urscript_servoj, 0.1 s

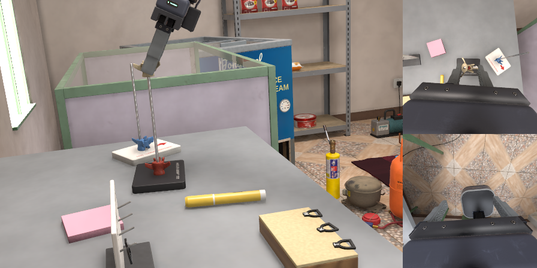R joints -44 49 -9 84 -11 60 44, 438 81 131, 0 0 -100, 0 -100 0, 110. L joints 27 46 6 40 -44 68 -128, 600 608 205, 16 43 -89, 94 -34 0, 38. Torso joints 511. Camera -180 788 294, 92 -30 -26, -34 -94 -8
servoj([-0.7752, 0.8566, -0.1509, 1.4681, -0.1851, 1.0492, 0.7748]) # right
rq_move(0) # right
servoj([0.4709, 0.7998, 0.0985, 0.6966, -0.7607, 1.1872, -2.2384]) # left
rq_move(168) # left
set_torso([0.511])

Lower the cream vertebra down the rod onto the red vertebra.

servoj([0.4721, 0.8010, 0.0982, 0.6984, -0.7606, 1.1848, -2.2369]) # left
rq_move(190) # left
